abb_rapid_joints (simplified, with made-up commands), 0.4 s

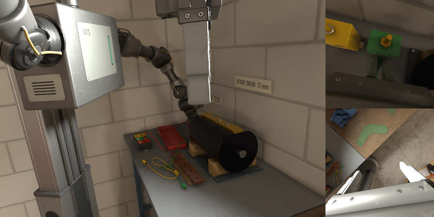R joints -34 136 37 105 -73 34 138, 473 -420 534, 0 0 -100, 0 -100 0, 110. L joints 58 69 -121 82 -7 -22 129, 413 625 61, 40 22 -89, 49 -87 0, 14. Torso joints 937. Base. Camera 486 -689 577, -22 94 -26, 97 21 -9
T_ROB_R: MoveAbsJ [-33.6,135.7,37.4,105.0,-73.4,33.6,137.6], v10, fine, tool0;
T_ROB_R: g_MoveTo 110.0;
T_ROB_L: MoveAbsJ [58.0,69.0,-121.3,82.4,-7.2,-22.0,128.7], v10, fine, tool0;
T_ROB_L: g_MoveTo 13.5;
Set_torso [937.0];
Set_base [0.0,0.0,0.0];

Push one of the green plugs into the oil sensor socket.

T_ROB_R: MoveAbsJ [-34.0,136.1,37.5,104.6,-73.3,33.7,137.7], v10, fine, tool0;
T_ROB_L: MoveAbsJ [57.9,68.3,-121.0,80.5,-6.8,-21.5,128.8], v20, fine, tool0;
T_ROB_L: g_MoveTo 0.0;
Set_base [0.1,0.0,0.0];
